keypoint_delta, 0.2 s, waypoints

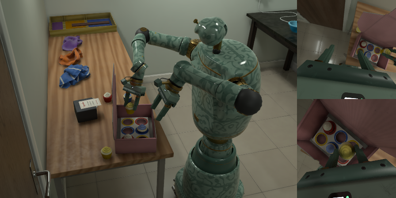R -84 947 1341, -22 92 -33, -82 0 57, 49. L 43 778 1062, -49 86 -12, -24 0 97, 74. Base. Camera 1083, 1 56 83, 100 -1 0

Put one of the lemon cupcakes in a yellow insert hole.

R499500500497500504505500498 L500500501499500500499500499 B539603375
